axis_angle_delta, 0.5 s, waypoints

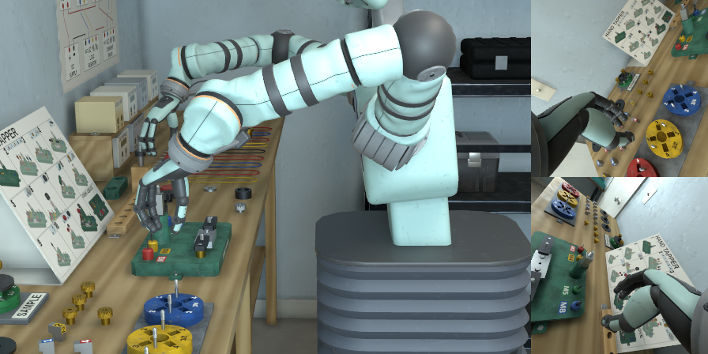R 514 -171 189, 0 0 -100, 65 76 0, 40, tips 12 13 104, 20 66 105, 5 66 105. L 398 449 218, 0 0 -100, -94 34 0, 19, tips 13 -23 105, 20 -55 105, 5 -55 105. Base. Camera 166 1674 617, 7 -96 -26, -100 -6 -1

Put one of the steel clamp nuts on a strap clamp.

right position: 0.0 -0.1 0.0; gripper: 4.0; thumb: 0.0 0.0 0.0; index: 0.0 0.0 0.0; middle: 0.0 0.0 0.0
left position: 0.0 -0.1 0.0; gripper: 1.9; thumb: 0.0 0.0 0.0; middle: 0.0 -0.1 0.0
base: 3.8 -11.0 0.3
